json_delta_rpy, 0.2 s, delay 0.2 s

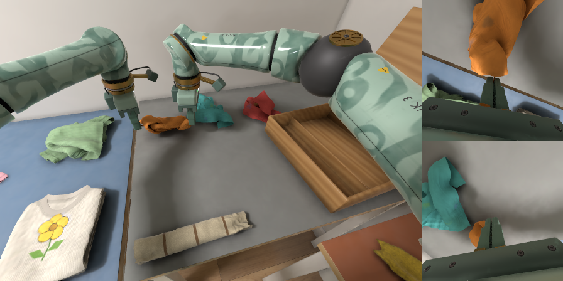R 637 -65 76, 1 0 -100, -96 27 -1, 2. L 655 103 77, 1 1 -100, -98 -18 -1, 3. Base. Head -14 46. Camera 221 -20 410, 68 -17 -72, -25 -97 0

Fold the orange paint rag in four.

{"right": {"position": {"x": -10.4, "y": -7.6, "z": 23.4}, "rotation": {"roll": 0.1, "pitch": -0.2, "yaw": 2.7}}, "left": {"position": {"x": -14.4, "y": -1.7, "z": 23.3}, "rotation": {"roll": -0.1, "pitch": -0.3, "yaw": -1.6}, "grip": 0.03}}
